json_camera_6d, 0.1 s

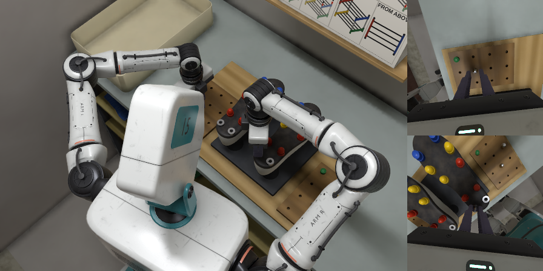R 153 38 1321, 8 51 85, -9 86 -51, 15. L -20 -90 1553, 8 51 85, 71 -63 31, 25. Base. Camera 1344, -8 -51 -85
{"right": {"position": [0.153, 0.038, 1.321], "rotation": [0.992, 0.038, -0.121, -0.095, 0.857, -0.507], "gripper": 0.015}, "left": {"position": [-0.020, -0.090, 1.553], "rotation": [-0.703, -0.578, 0.414, 0.707, -0.634, 0.315], "gripper": 0.025}, "base": [0.000, 0.000, 0.000]}

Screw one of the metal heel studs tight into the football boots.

{"right": {"position": [0.152, 0.037, 1.321], "rotation": [0.897, 0.335, -0.290, -0.435, 0.789, -0.434], "gripper": 0.000}, "left": {"position": [-0.020, -0.089, 1.553], "rotation": [-0.703, -0.578, 0.415, 0.707, -0.634, 0.315], "gripper": 0.025}, "base": [0.000, 0.000, 0.000]}
